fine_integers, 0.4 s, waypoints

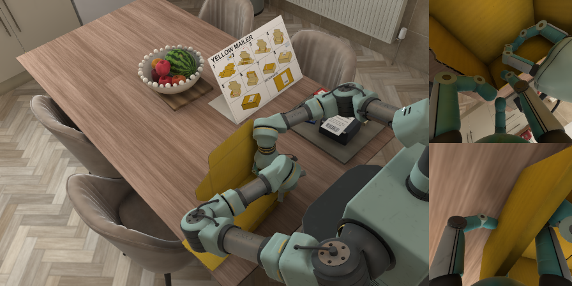R 479 -65 9, -12 4 -99, -1 100 4, 6, tips 0 -13 131, 8 8 129, -5 7 133. L 404 -57 76, 29 -38 -88, 96 9 27, 12, tips 0 9 152, 13 -8 103, -16 -10 108. Base. Camera -47 526 1127, 54 -38 -75, -66 -75 -9
47853,-6476,877,209,-30225,-593,609,0,-1313,13125,762,825,12880,-497,723,13298,40430,-5735,7553,18395,19042,-1081,1239,0,852,15212,1272,-825,10281,-1629,-961,10830,0,0,0

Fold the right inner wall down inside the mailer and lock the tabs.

47782,-6282,1009,168,-30201,-694,0,0,81,12170,-164,-54,11913,1045,-582,11499,40683,-5482,9876,18315,18796,-1154,1812,0,910,15167,1906,-931,11215,-1621,-997,10831,11,-8,-1
